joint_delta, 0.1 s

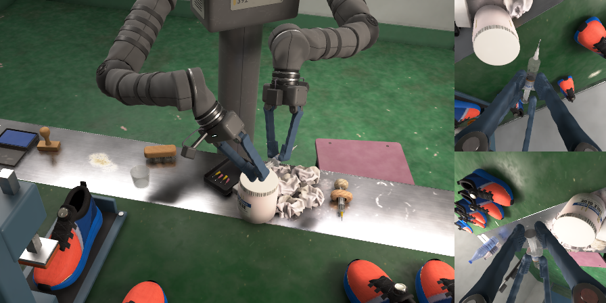R joints 45 43 -27 93 -136 94 59, 654 -260 215, 43 48 -76, -73 -32 -61, 17. L joints 72 -6 -69 74 75 -100 32, 620 -188 222, 46 -25 -86, 86 38 35, 16. Camera 1322 -648 956, -68 32 -66, 40 92 3

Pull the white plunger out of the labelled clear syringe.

R504504501489500498493483 L501503499504504492503484
